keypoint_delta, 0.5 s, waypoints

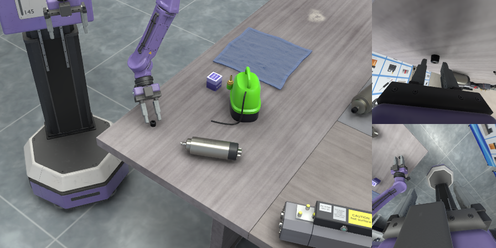R -352 851 1284, 0 100 0, -95 0 -31, 94. L -101 1227 1284, 24 67 -70, 95 0 31, 36. Camera 2007, 1 70 72, 100 -2 0

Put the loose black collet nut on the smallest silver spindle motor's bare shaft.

R500500500 L502511497498500499498500500
